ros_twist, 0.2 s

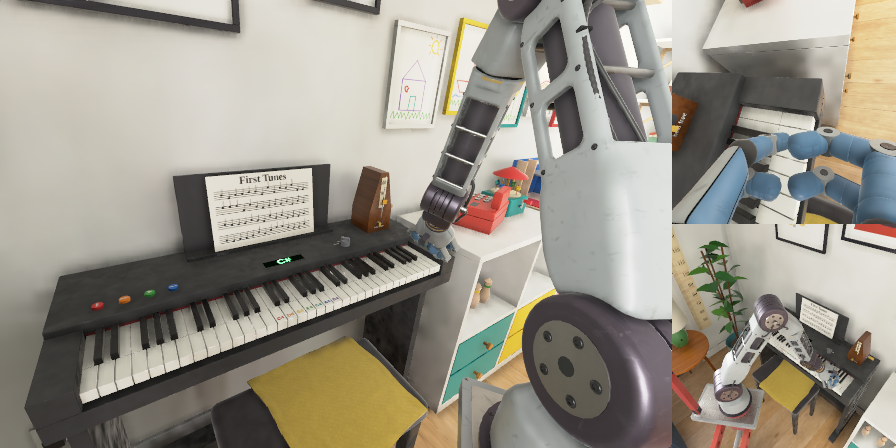R 507 -529 805, 4 -66 -75, -89 32 -33, 0, tips 0 0 147, 18 12 109, -18 11 108, -18 -11 108. Base. Camera 496 288 1189, 31 -86 -40, -93 -37 6

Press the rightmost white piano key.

twist: {linear: {x: -0.048, y: -0.078, z: -0.066}, angular: {x: 0.00, y: 0.00, z: 0.00}}
gripper: {position: 0.000}
thumb: {thumb_x: 0.000, thumb_y: 0.000, thumb_z: 0.000}
index: {index_x: 0.000, index_y: 0.000, index_z: 0.000}
middle: {middle_x: 0.000, middle_y: 0.000, middle_z: 0.000}
ring: {ring_x: 0.000, ring_y: 0.000, ring_z: 0.000}
cmd_vel: {linear: {x: 0.000, y: 0.000}, angular: {z: 0.00}}
